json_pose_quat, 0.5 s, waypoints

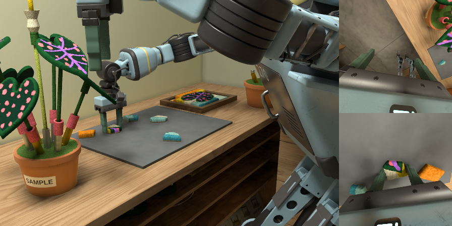R 581 -320 27, 0 0 -100, 72 70 0, 56. L 512 305 373, -1 -1 -100, 0 -100 1, 110. Base. Camera 412 973 470, -3 -96 -29, -100 4 -2
{"right": {"position": [0.581, -0.320, 0.027], "rotation": [0.001, 0.388, 0.922, 0.001], "gripper": 0.056}, "left": {"position": [0.512, 0.305, 0.373], "rotation": [0.003, 1.000, 0.000, -0.003], "gripper": 0.110}, "base": [0.000, 0.000, 0.000]}

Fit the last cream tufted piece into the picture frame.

{"right": {"position": [0.581, -0.320, 0.036], "gripper": 0.054}}
